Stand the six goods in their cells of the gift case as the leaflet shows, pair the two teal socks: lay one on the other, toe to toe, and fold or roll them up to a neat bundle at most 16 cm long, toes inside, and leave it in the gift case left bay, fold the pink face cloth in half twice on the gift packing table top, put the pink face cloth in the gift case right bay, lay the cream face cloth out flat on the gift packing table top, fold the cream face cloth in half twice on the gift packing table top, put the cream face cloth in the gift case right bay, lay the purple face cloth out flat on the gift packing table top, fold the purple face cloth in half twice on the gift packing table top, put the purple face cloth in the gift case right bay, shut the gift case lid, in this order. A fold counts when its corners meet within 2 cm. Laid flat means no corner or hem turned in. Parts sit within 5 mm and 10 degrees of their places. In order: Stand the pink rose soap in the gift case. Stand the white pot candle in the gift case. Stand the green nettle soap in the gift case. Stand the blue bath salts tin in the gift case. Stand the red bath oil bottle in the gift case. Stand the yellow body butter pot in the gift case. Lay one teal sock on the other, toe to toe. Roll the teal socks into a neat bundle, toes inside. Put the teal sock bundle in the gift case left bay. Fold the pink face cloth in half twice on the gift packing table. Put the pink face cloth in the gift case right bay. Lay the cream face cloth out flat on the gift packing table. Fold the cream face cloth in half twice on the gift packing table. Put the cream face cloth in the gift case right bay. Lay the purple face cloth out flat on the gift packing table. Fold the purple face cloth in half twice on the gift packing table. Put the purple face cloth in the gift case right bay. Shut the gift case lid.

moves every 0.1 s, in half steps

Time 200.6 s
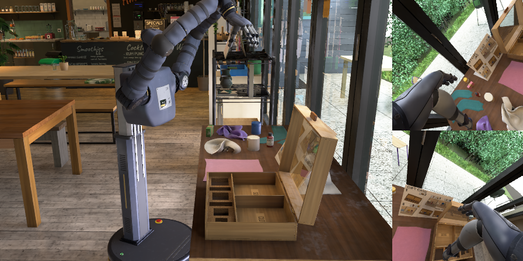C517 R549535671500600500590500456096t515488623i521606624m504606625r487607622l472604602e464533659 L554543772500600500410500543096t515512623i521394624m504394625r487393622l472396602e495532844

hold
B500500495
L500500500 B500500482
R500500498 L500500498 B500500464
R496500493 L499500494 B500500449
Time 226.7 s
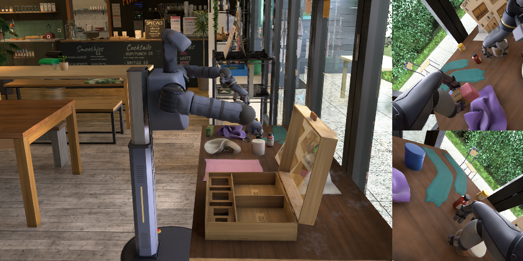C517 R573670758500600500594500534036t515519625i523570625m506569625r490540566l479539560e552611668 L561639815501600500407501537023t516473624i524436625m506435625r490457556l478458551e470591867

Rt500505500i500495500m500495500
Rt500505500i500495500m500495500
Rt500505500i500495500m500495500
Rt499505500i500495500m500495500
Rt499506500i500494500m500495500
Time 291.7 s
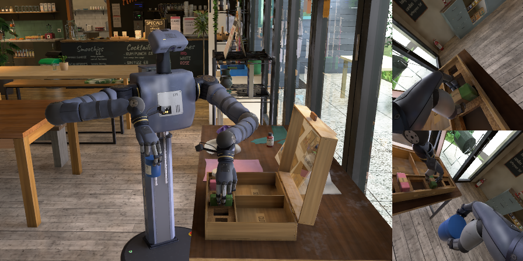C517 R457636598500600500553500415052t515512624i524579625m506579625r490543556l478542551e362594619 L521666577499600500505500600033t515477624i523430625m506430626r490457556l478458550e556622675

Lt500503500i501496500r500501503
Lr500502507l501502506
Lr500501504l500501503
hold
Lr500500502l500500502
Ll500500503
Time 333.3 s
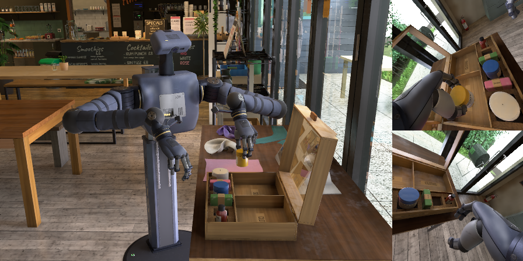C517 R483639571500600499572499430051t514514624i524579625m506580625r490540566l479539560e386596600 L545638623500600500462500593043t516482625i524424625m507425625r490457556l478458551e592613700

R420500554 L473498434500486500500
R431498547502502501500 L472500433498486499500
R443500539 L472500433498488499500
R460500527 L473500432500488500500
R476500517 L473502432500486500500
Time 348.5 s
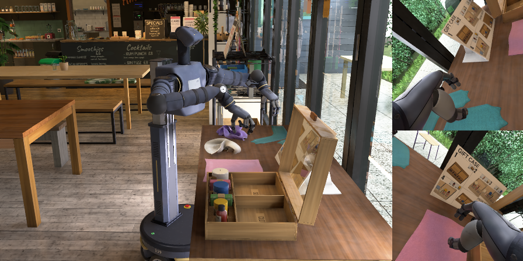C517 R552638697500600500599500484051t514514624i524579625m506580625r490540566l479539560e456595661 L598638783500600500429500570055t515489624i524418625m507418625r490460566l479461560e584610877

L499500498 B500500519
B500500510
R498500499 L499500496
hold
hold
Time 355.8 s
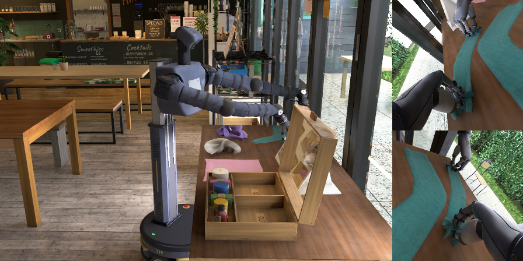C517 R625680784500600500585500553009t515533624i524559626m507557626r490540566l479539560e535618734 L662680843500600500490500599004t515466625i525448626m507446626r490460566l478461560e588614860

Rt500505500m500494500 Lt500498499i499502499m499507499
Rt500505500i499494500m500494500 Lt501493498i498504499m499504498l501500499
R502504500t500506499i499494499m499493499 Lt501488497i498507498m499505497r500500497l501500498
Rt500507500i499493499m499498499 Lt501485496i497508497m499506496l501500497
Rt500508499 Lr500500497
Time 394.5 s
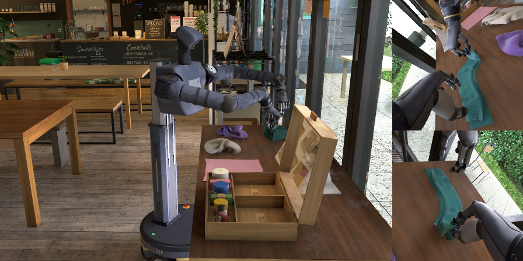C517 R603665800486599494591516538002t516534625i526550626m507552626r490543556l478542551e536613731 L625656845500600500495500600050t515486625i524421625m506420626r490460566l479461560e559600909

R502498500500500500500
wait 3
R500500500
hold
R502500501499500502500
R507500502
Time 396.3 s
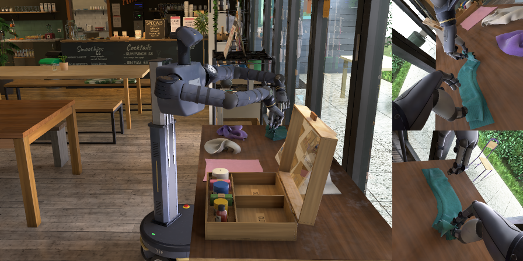C517 R607665801481598492590520538002t516534625i526550626m507552626r490543556l478542551e538610738 L624656845500600500495500600050t515486625i524421625m506420626r490460566l479461560e559600909

B500500501
R500500498 L500498498 B500500502
R499500496 L499498496500502500500 B500500504
R499498494 L501500494 B500500505
R501498494500502500500 L502500491 B500500507
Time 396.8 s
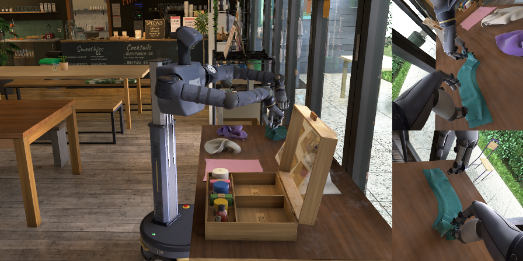C517 R607665802481598492590520539002t516534625i526550626m507552626r490543556l478542551e538610738 L624656846500600500494500600050t515486625i524421625m506420626r490460566l479461560e559601909

R500500492 L504500489500502500500 B500500509
R499500488500502500500 L503500487 B500500511
R498500484500504500500 L504500483500504500500 B500500511
R500498482500504500500 L506500478 B500500513
R501500477500504500500 L507500474500504500500 B500500514
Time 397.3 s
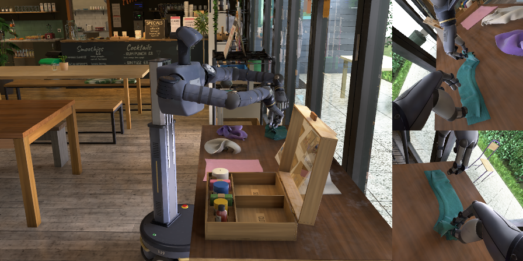C517 R607665804482598492590520540002t516534625i526550626m507552626r490543556l478542551e541610738 L624656848500600500493500600050t515486625i524421625m506420626r490460566l479461560e557604910

R499500476500504500500 L507498472500506500500 B500500516
R499500474500506502500 L509500470500506500500e517506485 B500500517
R501500471500506502500 L509500468500506500500e519508482 B500500518
R501500467500506500500 L510498464500506498500 B500500519
R501500464500508500500 L510500460500508500500 B500500520
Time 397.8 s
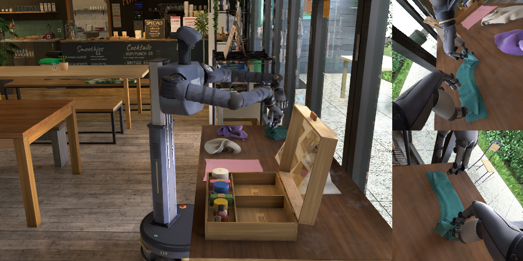C517 R607665806481598492589520541002t516534625i526550626m507552626r490543556l478542551e544610736 L623656849500600500492500600050t515486625i524421625m506420626r490460566l479461560e556607911

R499500464500508500500 L511498460500508500500 B500500521
R500500462500508500500 L511500458500508500500 B500500522
R500500460498508500500 L512500457500508500500 B500500523
R501498460500508500500 L514500453500508500500 B500500523
R501498458500508500500 L515500451500508500500 B500500524
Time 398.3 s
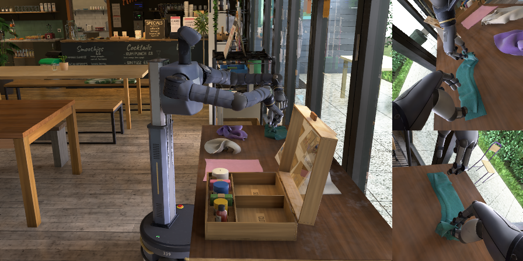C517 R607665807482598491589520541002t516534625i526550626m507552626r490543556l478542551e549611734 L623656851499600500491500600050t515486625i524421625m506420626r490460566l479461560e554612911

R502500454500508500500e496494462 L514500449500508498500 B500500524
R501500454500508502500 L515500450500508500500 B500500524
R500500454500510502500 L516498450500510500500 B500500524
R500500454500510500500 L515500448500510500500 B500500525
R501500454500510500500 L515500448500510498500 B500500525
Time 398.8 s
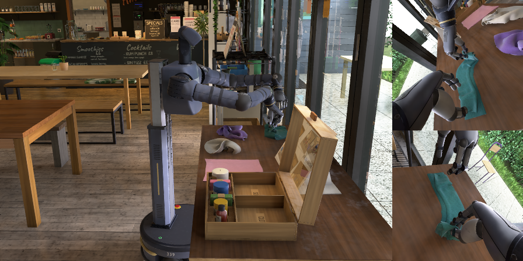C517 R607665807481598491589520542002t516534625i526550626m507552626r490543556l478542551e554610731 L622656851500600500491500600050t515486625i524421625m506420626r490460566l479461560e553615909

R500500454500510500500 L514500449500510498500 B500500524
R501500452500510500500 L516498447500510500500 B500500524
R502500452500508500500 L517498447500508500500 B500500523
R501500454500508502500 L515500449500508500500 B500500523
R501498456498510502500e494492465 L514500449500510500500 B500500522
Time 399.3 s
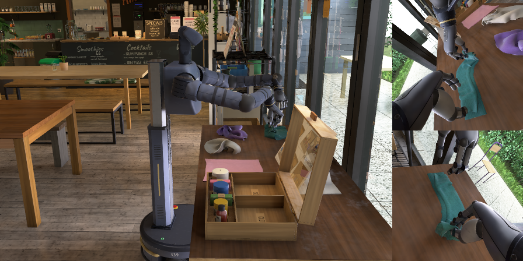C517 R607665807481598491588521542002t516534625i526550626m507552626r490543556l478542551e558611728 L623656851500600500491500600050t515486625i524421625m506420626r490460566l479461560e552617906

R502498458498510500500e494494467 L513500451500510500500 B500500522
R501498458500508500500e492496462 L513500453500508500500 B500500521
R499500457500508500500 L514498456500508500500 B500500520
R502500460500508500500 L513500454500508498500 B500500518
R500502461500508500500 L513500456500508498500 B500500517
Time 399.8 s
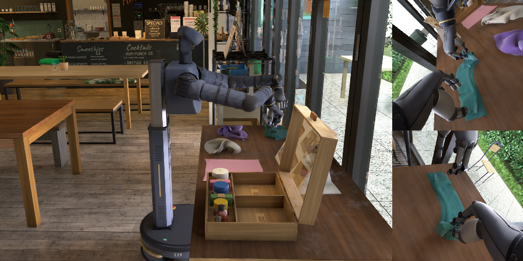C517 R607665806482598491589520541002t516534625i526550626m507552626r490543556l478542551e562610726 L623656850500600500491500600050t515486625i524421625m506420626r490460566l479461560e552617903

R500500463500508500500 L513498460500508500500 B500500517
R501500467500506502500 L511498463500508500500e520492474 B500500516
R501500469500506502500 L511500466500506500500 B500500514
R499498471500506500500 L510500468500506500500 B500500512
R501498471500506500500 L509500467500506500500 B500500510
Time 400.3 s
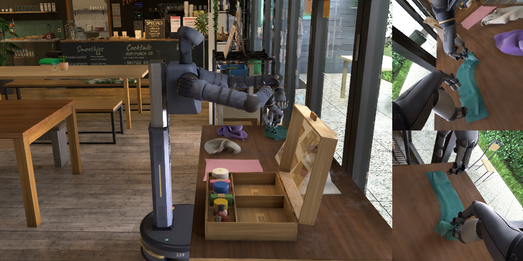C517 R607665805481598491589521540002t516534625i526550626m507552626r490543556l478542551e565611724 L623656849500600500493500600050t515486625i524421625m506420626r490460566l479461560e552616900

R501500473500504500500 L508500471500504500500 B500500509
R500500477500504500500 L507500477500504500500 B500500508
R501500484500504500500 L505500483 B500500506
R500500487 L503498484501502498500 B500500504
R500500487500502500500 L502500486501504498500 B500500503
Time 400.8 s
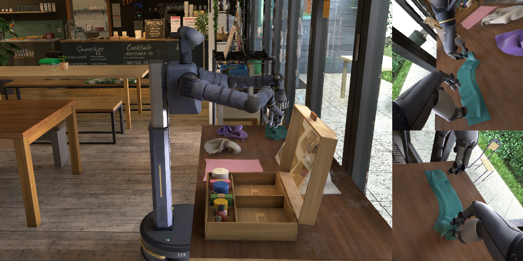C517 R607665803481598492590521539002t516534625i526550626m507552626r490543556l478542551e565611722 L624656847500600500493500600050t515486625i524421625m506420626r490460566l479461560e552616898

R499500489 L504500489
R500500492500502500500 L503500490
R500500494 L502500492
hold
hold
hold
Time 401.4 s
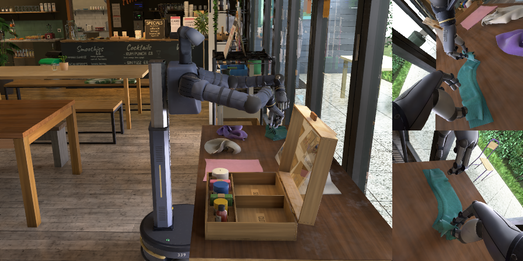C517 R607665802481598492590521539002t516534625i526550626m507552626r490543556l478542551e565611720 L624656845500600500494500600050t515486625i524421625m506420626r490460566l479461560e553616896

R504500501499500502500
R508502502499500504500
R513502504498500506500
R519504506496500505500
R523508507496500507500
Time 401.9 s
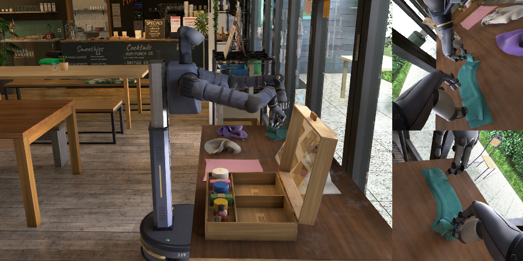C517 R610666803478597491589524538002t516534625i526550626m507552626r490543556l478542551e566611723 L624656845500600500494500600050t515486625i524421625m506420626r490460566l479461560e553616896

R525512508495500509500
R524516510497500510500
R522520509498500508500
R519524508496500505500
R515526507497500503500
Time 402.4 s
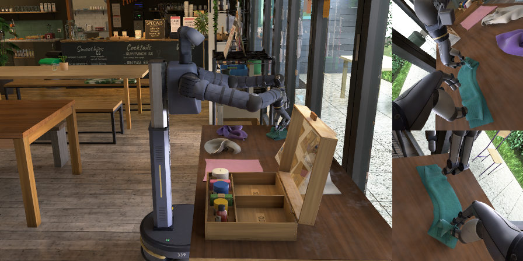C517 R615670804470595488587532537002t516534625i526550625m507551626r490543556l478542551e568612732 L624656845500600500494500600050t515486625i524421625m506420626r490460566l479461560e553616896

R509526505499500502500
R504522501
R500514500500500500500
R500508500
R500504500
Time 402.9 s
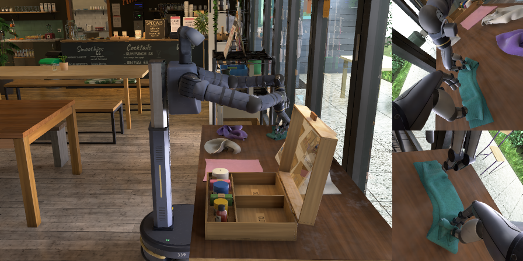C517 R617675805469594487587534537002t516534625i526549625m507551626r490543556l478542551e568614735 L624656845500600500494500600050t515486625i524421625m506420626r490460566l479461560e553616896

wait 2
R500500500
Rt501523492i496492497m499491495r500499501l500500501
Rt500511496i499502500m499501498r500498503l501499504
Rt500497498i499513500m499512499r500499505l501498506
Rt499492499i499513500m499516500r500498506l501498507
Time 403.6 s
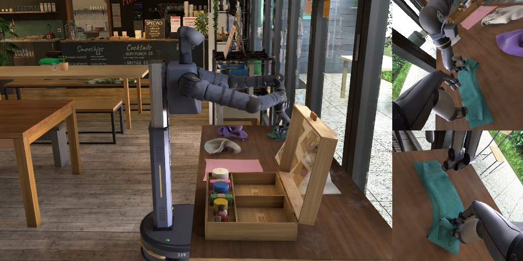C517 R617676805469594487587534537004t515535625i525553627m506555625r490542559l479541554e568614735 L624656845500600500494500600050t515486625i524421625m506420626r490460566l479461560e553616896

Rt500490499i500517499m500515500r500499504
Rt500493501i499511499m500508501r500500502l500499503
Ri500505499m500502500r500500502
Ri499500500m500499500r500500502
Ri500499500r500500502
Rr500500502
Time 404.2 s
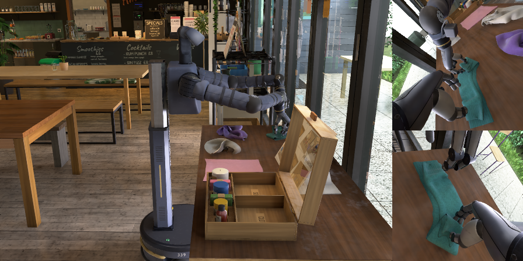C517 R617676805469594487587534537027t515526625i524567625m506568625r490541565l478539559e568614735 L624656845500600500494500600050t515486625i524421625m506420626r490460566l479461560e553616896

Rt500501500
Rr500499501
hold
R500496500t500492499i500508500m500508500
R500490500t500488499i500512500m500512500
R500480500t500489500
R500470500
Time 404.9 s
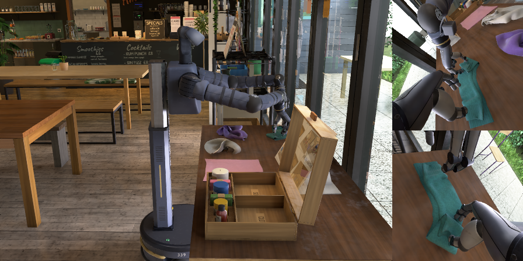C517 R617674805469594487587534537043t515518624i524576625m506576625r490540566l478539559e568614734 L624656845500600500494500600050t515486625i524421625m506420626r490460566l479461560e553616896

R499462497
R495456496
R487458494502500494500e501474475
R477468487505500489500e495480455
R466478481507500485500e488496444
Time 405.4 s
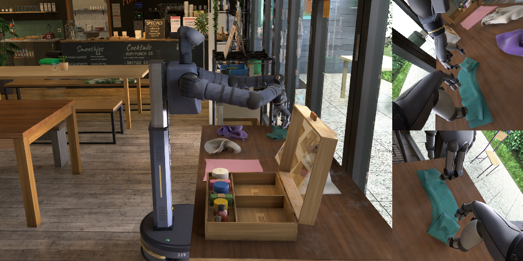C517 R614664804473596488588529537050t515514625i524579625m506580625r490540566l479539559e568608728 L624656845500600500494500600050t515486625i524421625m506420626r490460566l479461560e553616896

R464484481507500483500e486502445
R464486481507500483500
R464486481507500483500
R464486482507500485500
R464486482507500485500
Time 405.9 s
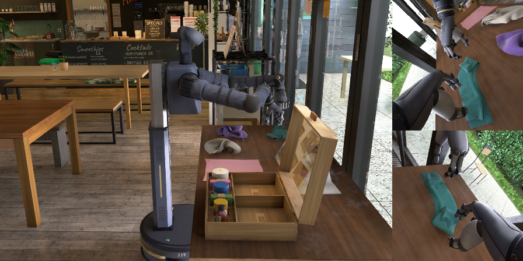C517 R605659799489599495591512539050t515514625i524579625m506580625r490540566l479539559e563609714 L624656845500600500494500600050t515486625i524421625m506420626r490460566l479461560e553616896

R468488482507500485500
R473490485506500487500
R480492490505500491500
R487496494502500494500
R493498496
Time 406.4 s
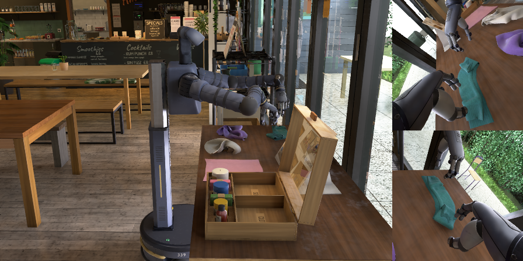C517 R599657796500600500592500539050t515514625i524579625m506580625r490540566l479539559e559610707 L624656845500600500494500600050t515486625i524421625m506420626r490460566l479461560e553616896

hold
hold
hold
R499502502501500498500t500507500i500492500m500492500
R501506503501500496500i500489500m500489500
R503510505504500495500t500507500i500495500
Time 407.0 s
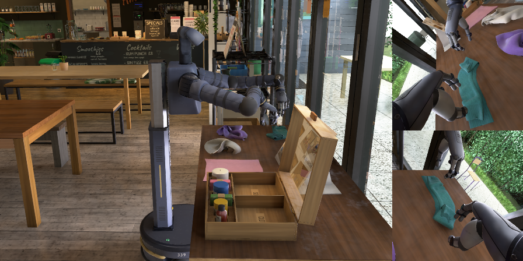C517 R599657796501600500592499539039t515519625i524573625m506574625r490540566l479539559e559611706 L624656845500600500494500600050t515486625i524421625m506420626r490460566l479461560e553616896

R505514506505500491500t500505500i500496500
R506516506504500489500t500501500i500500501m499500500
R508520507504500489500t500505499i500496500m500498500r500500499
R508520509506500487500t500502500i500498500m500499500r500501500
R508520509506500487500t500507499i500497499m500496499
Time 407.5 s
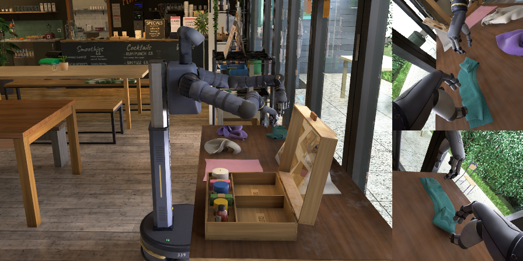C517 R601662798511599504591488539028t515525624i524568625m506568625r490540565l479539559e558615706 L624656845500600500494500600050t515486625i524421625m506420626r490460566l479461560e553616896

R506520506506500487500t499500500i500501500m500501500r500500501
R506520506506500487500t500499500i500501500m500501500e492516498
R508520509506500487500
R508520509504500487500t500499500
R506524508504498487500
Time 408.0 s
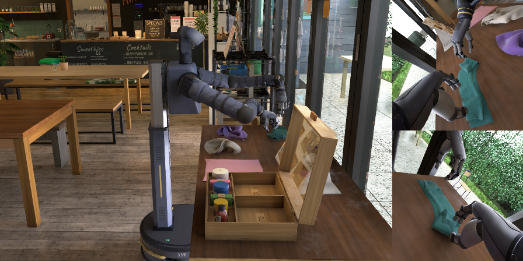C517 R604667800523597509589475538029t515525624i524569625m506568625r490540566l479539559e556621706 L624656845500600500494500600050t515486625i524421625m506420626r490460566l479461560e553616896

R505528506505498489500
R503532503504500493500
R502536501
R499532502
R500526500
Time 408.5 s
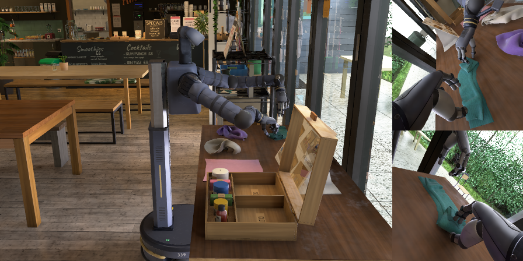C517 R605676801528595512587470538029t515525624i524569625m506568625r490540566l479539559e553627707 L624656845500600500494500600050t515486625i524421625m506420626r490460566l479461560e553616896

R500518500
R500510500
R500504500
hold
hold
R502500501t500504500i500495500m500496500
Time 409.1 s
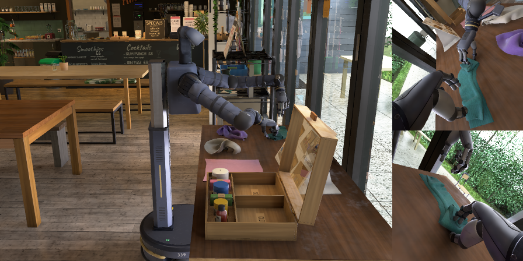C517 R605679801528595512587469538028t515525624i524569625m506568625r490540566l479539559e552629707 L624656845500600500494500600050t515486625i524421625m506420626r490460566l479461560e553616896

R504500501
R504498501t500504500i500495500m500496500e506492502
R504498501t500504500i500495500m500496500
R504500501t500504500i500495500m500496500
R504500501i500495500m500496500
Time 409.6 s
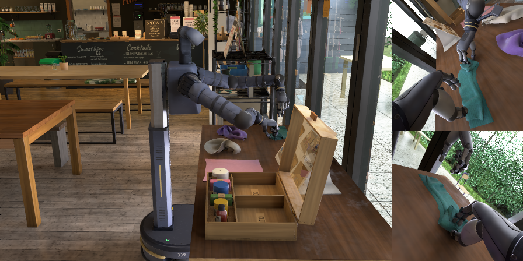C517 R606678802528595512587469538015t515531624i524561626m506562625r490540566l479539559e553628708 L624656845500600500494500600050t515486625i524421625m506420626r490460566l479461560e553616896

R504500501t500504500i500494500m500496500
R503500503t500504500i500494500m500496500
R503500503t500505500i500494500m500496500
R504500501t500505500i500494500m500495500
Rt500506500i500493499m500495500
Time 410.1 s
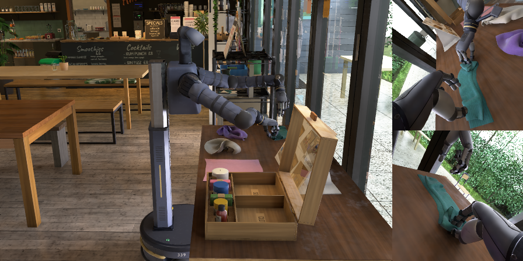C517 R607678802528595512587469538006t515535625i524554626m506557626r490540566l479539559e554628709 L624656845500600500494500600050t515486625i524421625m506420626r490460566l479461560e553616896

R502500501t500506500i499493499m500495500
Rt500508499i499494498m500494499
Rt500504499m500493499
Ri499497499m500493499
Ri500499500m500494499
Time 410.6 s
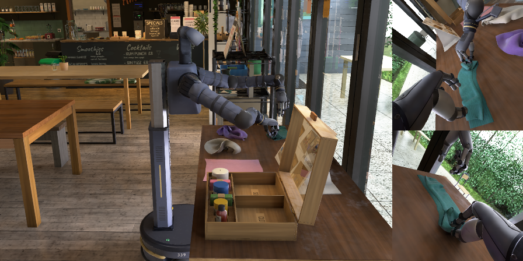C517 R607678802528595512587469538002t515533626i524548625m507552626r490540566l479539559e554628709 L624656845500600500494500600050t515486625i524421625m506420626r490460566l479461560e553616896

Rt501512497i499497499m500497498
Rt502520494i498493497m499494496r500500497l500500498
Rt502526491i496489496m499491495l501500497
Rt502526490i496488495m498491495r500500497
Rr500500497l501501497
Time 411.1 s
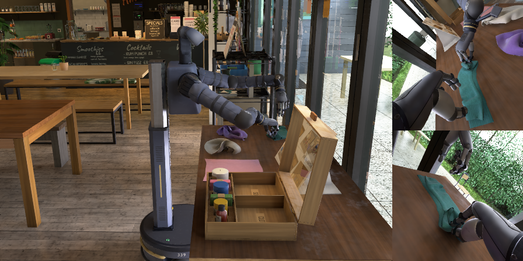C517 R607678802528595512587469538000t514537625i525548625m506551625r490540563l479539556e554628709 L624656845500600500494500600050t515486625i524421625m506420626r490460566l479461560e553616896

Rr500500497
Rm500491495r500500497l500501498
Rr500500497l500500498
Rl500500498
Rr500501497l500501498
Rl500501498
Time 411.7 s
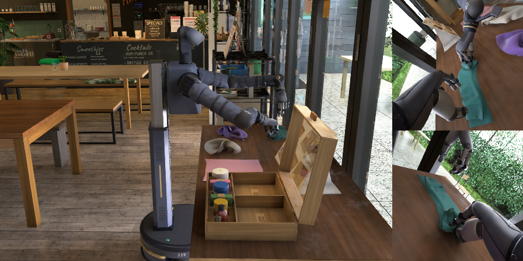C517 R607678802528595512587469538000t514538625i526547625m506551625r490541558l479541552e554628709 L624656845500600500494500600050t515486625i524421625m506420626r490460566l479461560e553616896

R500498500 L500502506
R500490500500498500500r499501499l500501499 L500504513500502500500
R503482503499494502500 L501504523500504500500
R506474506499492504500 L502506534500506500500
R508472509496490505500r500501499 L503508545500506500500
